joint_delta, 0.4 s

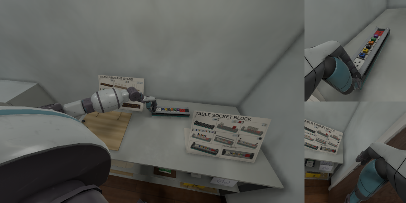R joints -56 51 129 138 117 -101 15, 151 -498 589, 0 0 -100, 100 0 0, 119, tips 21 -14 152, 30 130 154, 6 130 154. L joints 21 62 -26 105 64 -43 19, 607 365 66, -3 -29 -96, -99 17 -2, 7, tips 24 -38 153, 24 -75 154, 9 -56 78. Torso joints 547. Base. Head 34 44. Camera 124 47 730, 59 40 -70, 56 -83 0

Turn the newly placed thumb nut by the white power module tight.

Rt500500500i500500500m500500500 L502500499498507499492502t500502500i500499500m500500500 B500500500
